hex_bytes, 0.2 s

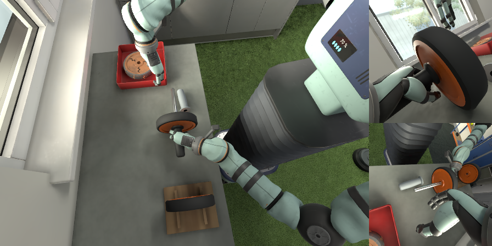R -117 494 403, -33 89 32, 45 45 -77, 50, tips 13 8 104, 18 71 105, 3 71 105. L -44 635 212, -39 83 39, 89 46 -7, 0, tips 16 -29 105, 17 -35 76, 4 -25 65. Base. Camera 1521, -1 92 38, 100 1 0

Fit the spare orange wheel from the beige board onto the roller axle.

76B9AF6886E5861924636800800800800800800800800800800800800800800800FED800800800800800800800800800800800800
